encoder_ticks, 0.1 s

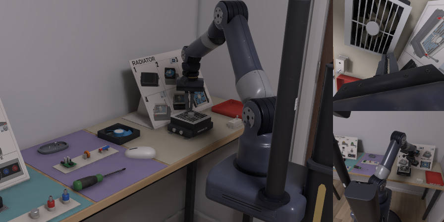R joints 30 47 73 0 60 -153, 511 -261 79, 0 0 -100, 84 55 0, 8. Torso joints 492. Base. Camera -452 1210 692, 56 -76 -34, -80 -60 3
2390,2580,2879,2046,2734,307,8,492,0,0,2048

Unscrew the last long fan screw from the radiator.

2391,2580,2880,2052,2735,160,23,491,0,0,2048
